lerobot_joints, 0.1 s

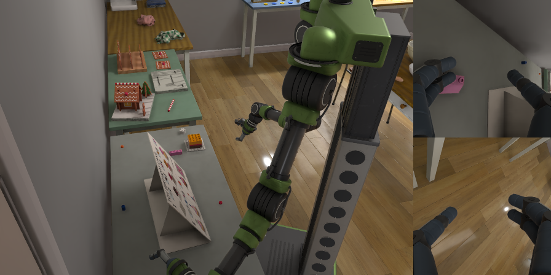R joints 45 -12 88 24 -67 18, 391 -474 689, 50 -50 -71, 0 -82 58, 71, tips 0 -44 145, 12 44 146, -12 44 146. L joints 67 19 51 87 -101 46, 462 563 811, 79 -22 -58, 35 -62 71, 71, tips 0 44 144, 12 -43 146, -12 -45 146. Torso joints 639. Base. Camera 115 1151 1843, 23 -78 -59, -96 -28 0
{"right_j1.pos": 45.3, "right_j2.pos": -12.0, "right_j3.pos": 88.0, "right_j4.pos": 23.9, "right_j5.pos": -67.5, "right_j6.pos": 18.5, "right_grip.pos": 56, "right_thumb_x.pos": 0.0, "right_thumb_y.pos": -44.2, "right_thumb_z.pos": 145.0, "right_index_x.pos": 11.5, "right_index_y.pos": 43.8, "right_index_z.pos": 146.3, "right_middle_x.pos": -11.5, "right_middle_y.pos": 43.6, "right_middle_z.pos": 145.9, "left_j1.pos": 67.3, "left_j2.pos": 19.3, "left_j3.pos": 51.0, "left_j4.pos": 86.9, "left_j5.pos": -101.1, "left_j6.pos": 45.9, "left_grip.pos": 56, "left_thumb_x.pos": 0.0, "left_thumb_y.pos": 44.3, "left_thumb_z.pos": 143.9, "left_index_x.pos": 11.5, "left_index_y.pos": -42.9, "left_index_z.pos": 145.5, "left_middle_x.pos": -11.5, "left_middle_y.pos": -44.6, "left_middle_z.pos": 145.6, "t1.pos": 639.3, "forward.pos": 0.0, "left.pos": 0.0, "turn_left.pos": 0.0}

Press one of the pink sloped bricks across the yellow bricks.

{"right_j1.pos": 45.3, "right_j2.pos": -12.0, "right_j3.pos": 88.0, "right_j4.pos": 23.9, "right_j5.pos": -67.5, "right_j6.pos": 18.5, "right_grip.pos": 56, "right_thumb_x.pos": 0.0, "right_thumb_y.pos": -44.2, "right_thumb_z.pos": 145.0, "right_index_x.pos": 11.5, "right_index_y.pos": 44.2, "right_index_z.pos": 147.0, "right_middle_x.pos": -11.5, "right_middle_y.pos": 44.1, "right_middle_z.pos": 145.8, "left_j1.pos": 67.5, "left_j2.pos": 17.9, "left_j3.pos": 56.1, "left_j4.pos": 87.5, "left_j5.pos": -101.4, "left_j6.pos": 49.6, "left_grip.pos": 59, "left_thumb_x.pos": 0.0, "left_thumb_y.pos": 44.3, "left_thumb_z.pos": 143.8, "left_index_x.pos": 11.5, "left_index_y.pos": -43.3, "left_index_z.pos": 145.5, "left_middle_x.pos": -11.5, "left_middle_y.pos": -53.4, "left_middle_z.pos": 145.3, "t1.pos": 639.2, "forward.pos": 0.0, "left.pos": -0.2, "turn_left.pos": 0.0}
